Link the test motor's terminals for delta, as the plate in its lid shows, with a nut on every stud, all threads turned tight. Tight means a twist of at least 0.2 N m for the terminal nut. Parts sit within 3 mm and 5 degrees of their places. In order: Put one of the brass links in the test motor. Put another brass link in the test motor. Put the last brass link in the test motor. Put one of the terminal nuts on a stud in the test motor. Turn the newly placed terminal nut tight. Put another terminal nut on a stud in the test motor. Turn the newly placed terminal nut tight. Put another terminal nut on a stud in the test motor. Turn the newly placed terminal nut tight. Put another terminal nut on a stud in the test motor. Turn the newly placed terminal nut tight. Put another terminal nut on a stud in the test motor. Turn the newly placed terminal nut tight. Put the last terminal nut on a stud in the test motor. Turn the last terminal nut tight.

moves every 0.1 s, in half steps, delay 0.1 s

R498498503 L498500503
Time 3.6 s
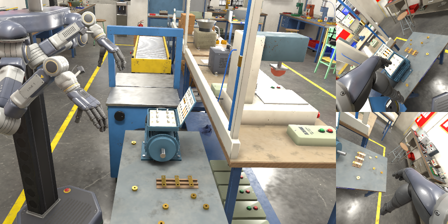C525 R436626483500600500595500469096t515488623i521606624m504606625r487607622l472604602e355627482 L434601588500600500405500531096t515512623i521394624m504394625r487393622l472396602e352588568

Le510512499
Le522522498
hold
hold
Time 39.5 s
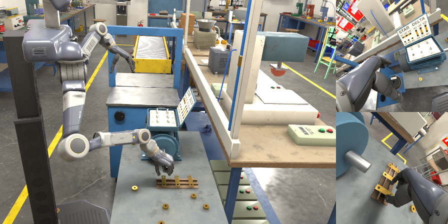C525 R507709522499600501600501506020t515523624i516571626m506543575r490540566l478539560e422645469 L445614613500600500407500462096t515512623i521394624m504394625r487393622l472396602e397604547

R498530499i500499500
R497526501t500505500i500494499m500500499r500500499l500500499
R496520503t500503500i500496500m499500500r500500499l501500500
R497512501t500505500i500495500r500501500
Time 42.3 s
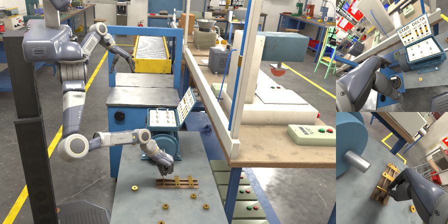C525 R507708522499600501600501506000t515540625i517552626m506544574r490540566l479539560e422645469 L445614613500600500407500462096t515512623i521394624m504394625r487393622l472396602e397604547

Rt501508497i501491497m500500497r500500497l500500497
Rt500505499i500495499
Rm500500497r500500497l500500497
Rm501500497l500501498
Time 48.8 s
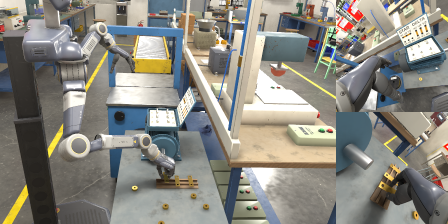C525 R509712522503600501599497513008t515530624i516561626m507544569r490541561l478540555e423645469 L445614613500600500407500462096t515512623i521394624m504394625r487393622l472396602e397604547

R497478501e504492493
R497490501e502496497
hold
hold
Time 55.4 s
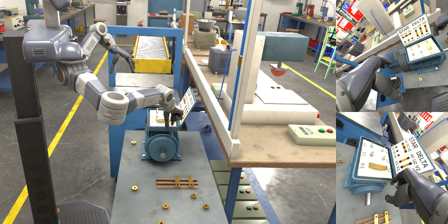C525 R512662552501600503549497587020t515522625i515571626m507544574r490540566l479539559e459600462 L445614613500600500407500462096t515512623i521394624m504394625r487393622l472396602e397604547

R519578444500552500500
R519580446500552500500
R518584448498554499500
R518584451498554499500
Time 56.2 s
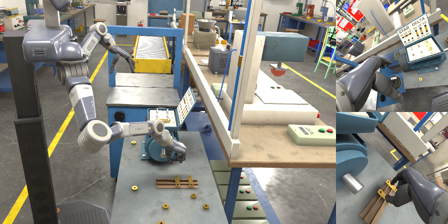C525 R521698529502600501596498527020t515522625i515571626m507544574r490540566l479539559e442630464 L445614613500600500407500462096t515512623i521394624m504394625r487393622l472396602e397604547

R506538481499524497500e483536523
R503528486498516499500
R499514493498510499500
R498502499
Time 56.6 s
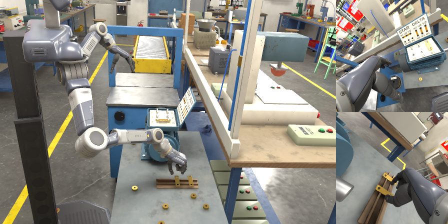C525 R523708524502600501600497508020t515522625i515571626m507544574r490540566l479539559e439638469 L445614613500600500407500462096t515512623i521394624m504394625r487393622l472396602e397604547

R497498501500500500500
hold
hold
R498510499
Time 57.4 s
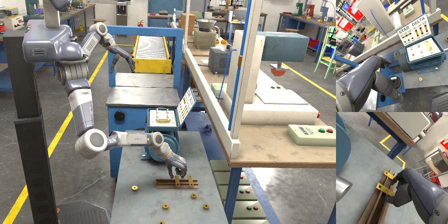C525 R523713523502600500600498507020t515522625i515571626m507544574r490540566l479539559e438641471 L445614613500600500407500462096t515512623i521394624m504394625r487393622l472396602e397604547

R497518501t500504500i500496500m500500501r500500501l501500500
R497512501t500505500i500494500
R497506501t500504500r500500501l500500501
Rt500504500i500494500
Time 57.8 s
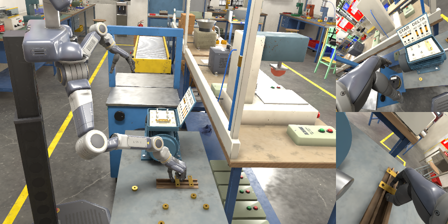C525 R523718523502600500600498507013t515527624i515566626m507544574r490540566l479539559e438643473 L445614613500600500407500462096t515512623i521394624m504394625r487393622l472396602e397604547

Rt500504500i501494500
Rt500504500i500498500
Rt500503499i501496499m500500499r500500499l500500499
Rt500504498i500495498m500500497r500500497l501500498
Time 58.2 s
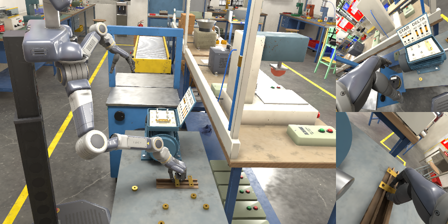C525 R523718523503600500600497507008t515530625i515562626m507544575r490540566l478539560e438643473 L445614613500600500407500462096t515512623i521394624m504394625r487393622l472396602e397604547

Rt500506498i501492498l501500497
Ri501494499m500500497r500500497
Rt501506499m500500497r500500497l500501498
hold
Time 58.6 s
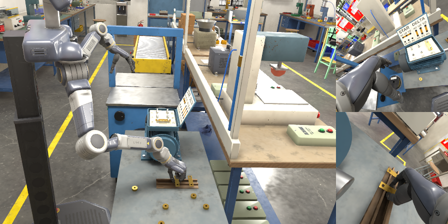C525 R523718523502600500600497507007t515530624i516561626m507544571r490540563l479539557e438643473 L445614613500600500407500462096t515512623i521394624m504394625r487393622l472396602e397604547

hold
R500496500m500500498r500501499l500500499
R499490502
R497484501
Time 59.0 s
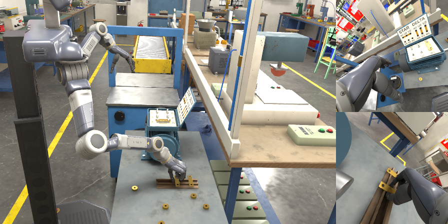C525 R523718523502600500600497507007t515530624i516561626m507544569r490541561l479540555e438643473 L445614613500600500407500462096t515512623i521394624m504394625r487393622l472396602e397604547

R497480501
R497474501
R497468501e505484487
R497466501
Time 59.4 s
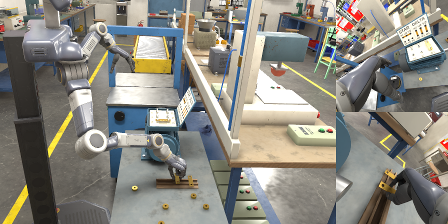C525 R523713523503600500600497506007t515530624i516561626m507544568r490541561l479540555e438642471 L445614613500600500407500462096t515512623i521394624m504394625r487393622l472396602e397604547

R496468500
R496480503
R497492501
hold
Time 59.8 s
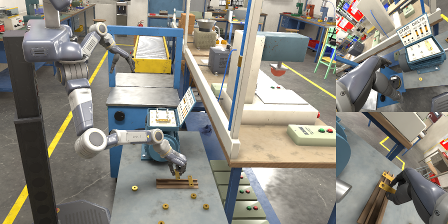C525 R523708523503600500600497507007t515530624i516561626m507544568r490541561l479540555e438639469 L445614613500600500407500462096t515512623i521394624m504394625r487393622l472396602e397604547

hold
R494472515500488500500
R491444529500474500500
R487422541500464500500e534440468
R484412549500460500500e543426469
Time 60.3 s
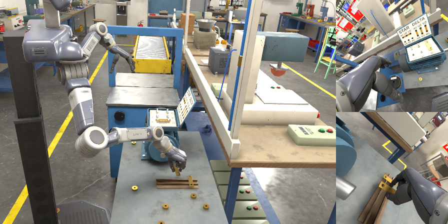C525 R522702526502600501599497516007t515530624i516561626m507544568r490541561l479540555e440635467 L445614613500600500407500462096t515512623i521394624m504394625r487393622l472396602e397604547

R480410553500456500500e544420474
R479410555500454500500e543418480
R476410555500456500500e544418488
R475412557502456501500e543418497
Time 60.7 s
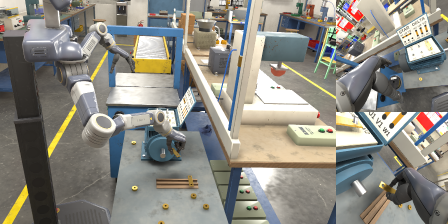C525 R518683537502600501588497547007t515530624i516561626m507544568r490541561l479540555e449618461 L445614613500600500407500462096t515512623i521394624m504394625r487393622l472396602e397604547

R475416562502454501500
R474418563502454501500
R473420570500454500500
R472426571500452500500
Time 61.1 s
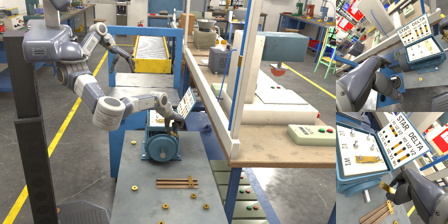C525 R513665550502600502567497574007t515530624i516561626m507544568r490541561l479540555e458603461 L445614613500600500407500462096t515512623i521394624m504394625r487393622l472396602e397604547

R471436580502452501500
R473446586502452501500e548486550
R471462594500452500500e554492564
R472482596500452500500e552508575
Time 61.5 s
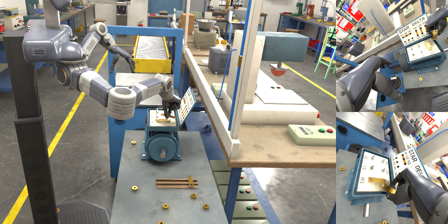C525 R508651567501600503537497593007t515530624i516561626m507544568r490541561l479540555e468597470 L445614613500600500407500462096t515512623i521394624m504394625r487393622l472396602e397604547

R473504586500456500500e543522574
R477520570500464500500e531524563
R483528548502472501500
R488530530502478501500
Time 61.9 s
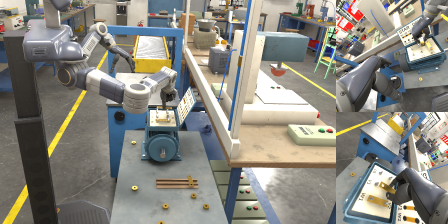C525 R503651586500600502505498600007t515530624i516561626m507544568r490541561l479540555e478599486 L445614613500600500407500462096t515512623i521394624m504394625r487393622l472396602e397604547

R492528514501488498500
R494522506501496498500
R497512501
hold
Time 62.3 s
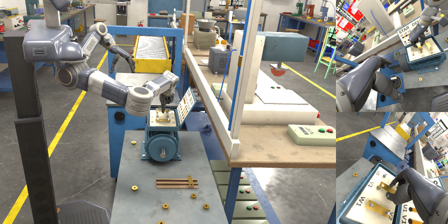C525 R502657590499600503494497600007t515530624i516561626m507544568r490541561l479540555e479605490 L445614613500600500407500462096t515512623i521394624m504394625r487393622l472396602e397604547

hold
hold
R496502503
R495506504500498500500
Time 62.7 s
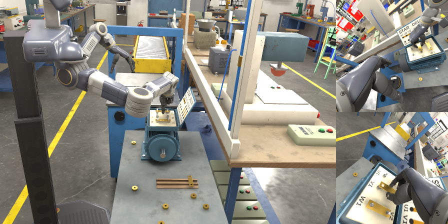C525 R502657590500600503494497600007t515530624i516561626m507544568r490541561l479540555e479605490 L445614613500600500407500462096t515512623i521394624m504394625r487393622l472396602e397604547

R495508504
R496506503
R497508501
R498508499
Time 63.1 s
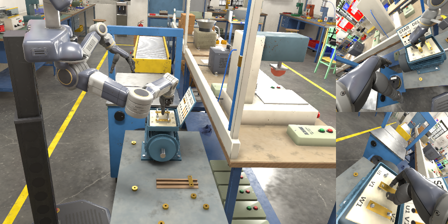C525 R501659590499600503493497600007t515530624i516561626m507544568r490541561l479540555e479606491 L445614613500600500407500462096t515512623i521394624m504394625r487393622l472396602e397604547

R497508501
R499510502
R499512502
R497510501
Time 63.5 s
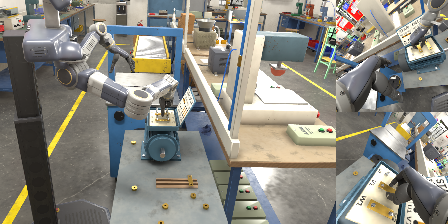C525 R502662590499600503493497600007t515530624i516561626m507544568r490541561l479540555e478608491 L445614613500600500407500462096t515512623i521394624m504394625r487393622l472396602e397604547

R495508502
R497504501t501504499i500495498e503494504
R497502501t500501500i500498500e502494501
Rt500499500i500501500
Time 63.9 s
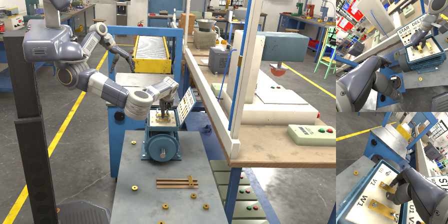C525 R502664590499600503493497600008t516530624i515561626m507544568r490541561l479540555e478608491 L445614613500600500407500462096t515512623i521394624m504394625r487393622l472396602e397604547

Rt500498500i500502500
Rt500497500i500504500
Rt500496500i500505500
Rt500495500i500507500m500500502r500500502l500500502
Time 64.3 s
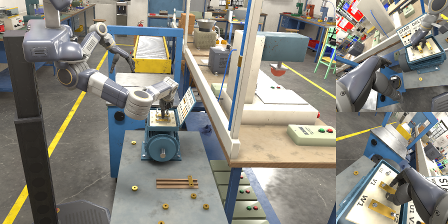C525 R502664590499600503493497600012t515527625i515564626m507544568r490541561l479540555e478608491 L445614613500600500407500462096t515512623i521394624m504394625r487393622l472396602e397604547

Rt500498500i500505499l500499502
Rl501499503
Rm499500502r500500502l500500502
Ri499500500m499499504l500500502
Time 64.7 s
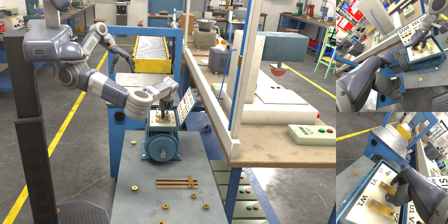C525 R502664590499600503493497600018t515524625i516570625m507544570r490541563l479539558e478608491 L445614613500600500407500462096t515512623i521394624m504394625r487393622l472396602e397604547

Rm500500502r499500502
Rm500500502
Ri500499500m500500502r500500502
Rr500499501
R497494501t500498500i500501500
R498476499498504499500
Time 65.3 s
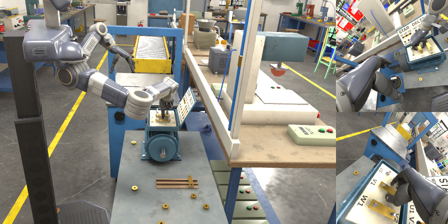C525 R502664590499600503493497600017t515524625i515570625m506543574r490541566l478539559e478608491 L445614613500600500407500462096t515512623i521394624m504394625r487393622l472396602e397604547

R499456493498510499500
R510446466500524500500
R519448437500542500500e477456435
R527466414500550500500e465458423
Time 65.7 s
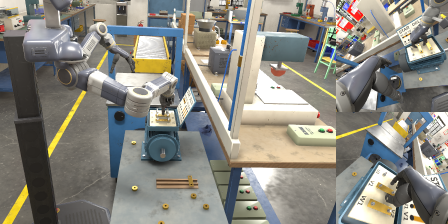C525 R503656587500600503503497600020t515523625i515571625m506543574r490540566l478539559e478603487 L445614613500600500407500462096t515512623i521394624m504394625r487393622l472396602e397604547

R530490405500552500500
R531514403500552500500
R531532407500552500500e451498440
R532550417500550500500
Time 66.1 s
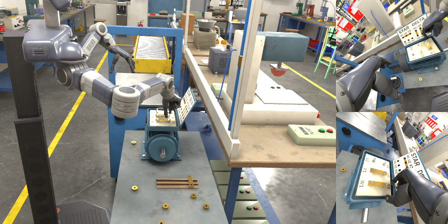C525 R510654564501600503545497589020t515522625i515571625m506543574r490540566l478539559e465598467 L445614613500600500407500462096t515512623i521394624m504394625r487393622l472396602e397604547

R533562424500548500500
R535572433500548500500
R539578439498548499500
R539580446498546499500e483554502
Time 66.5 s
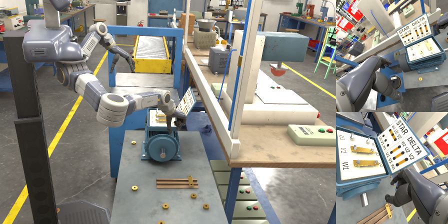C525 R517667549502600503571497570020t515522625i515571625m506543574r490540566l478539559e459603462 L445614613500600500407500462096t515512623i521394624m504394625r487393622l472396602e397604547

R540582449498544499500e485560510
R542582450498542499500e484566516
R542582453500542500500e486568522
R541580454500540500500e489564528
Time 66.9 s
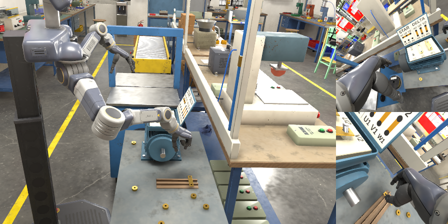C525 R527685537502600502590497543020t515522625i515571625m506543574r490540566l478539559e455616464 L445614613500600500407500462096t515512623i521394624m504394625r487393622l472396602e397604547

R539576458498536499500e493558533
R533564466498530499500e499544531
R525550475499524497500
R520534481499518497500
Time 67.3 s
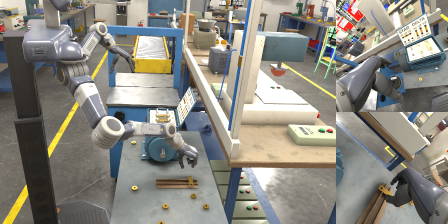C525 R535702528502600501599498517020t515522625i515571625m506543574r490540566l478539559e454628470 L445614613500600500407500462096t515512623i521394624m504394625r487393622l472396602e397604547

R512526486498512499500
R506512494500506500500
R501502498
hold
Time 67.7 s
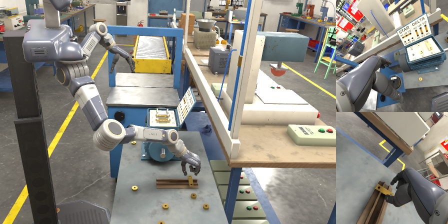C525 R539708525502600501600498507020t515522625i515571625m506543574r490540566l478539559e454632474 L445614613500600500407500462096t515512623i521394624m504394625r487393622l472396602e397604547

hold
R497510501
R498524499498502499500
R500532500
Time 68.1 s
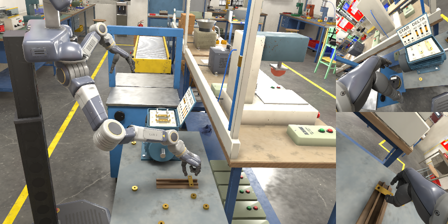C525 R539709524502600501600498507020t515522625i515571625m506543574r490540566l478539559e454633474 L445614613500600500407500462096t515512623i521394624m504394625r487393622l472396602e397604547

R499532502t500502500i500499500
R499526502t500506499i500495499m500500498r500500499l501500499
R497518501t500504500i500496500m500501500r500501500l501500500
R497510501t500505500i500495500m500500501e505498503
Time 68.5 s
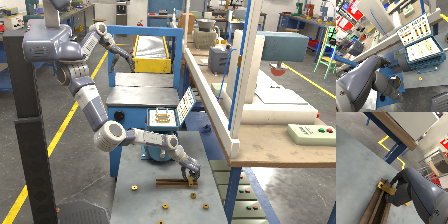C525 R539716524503600500600497506017t515524624i515570625m506543574r490540566l479539559e454636478 L445614613500600500407500462096t515512623i521394624m504394625r487393622l472396602e397604547

R497506501i500496500m500500501r500500501l500500501e505496503
Rt500504500i500495500
Rt499504500i500495500
Rt500504500i501495500
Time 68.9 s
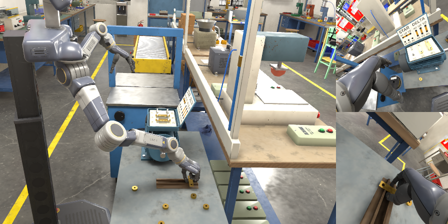C525 R539718524503600500600497506009t515529624i515564625m506543574r490540566l479539560e454636478 L445614613500600500407500462096t515512623i521394624m504394625r487393622l472396602e397604547

Rt500501500i500498500
Rt501504499i501496499m500500498r500500498l500500498
Rm500500497r500500497
Rt501506498i501494498m500500497r500500497l501500497
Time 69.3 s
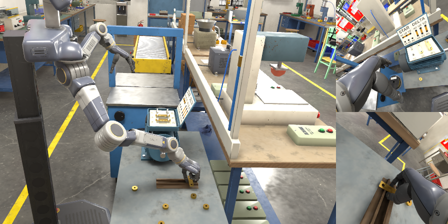C525 R539718524503600500600497506008t515530625i515563626m506543574r490540566l479539559e454636478 L445614613500600500407500462096t515512623i521394624m504394625r487393622l472396602e397604547

Rm500500497r500500497
Rt500506499m500500497r500501498l501501498
Ri500495499r500501498
hold
R497494501
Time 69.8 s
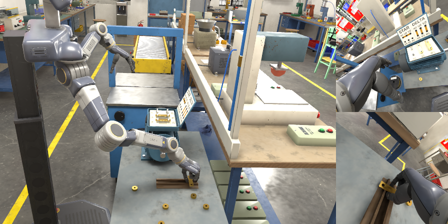C525 R539718524503600500600497506007t515531625i516562625m506544569r490541562l479540556e454636478 L445614613500600500407500462096t515512623i521394624m504394625r487393622l472396602e397604547

R497490501
R497484501
R497480501
R497474501
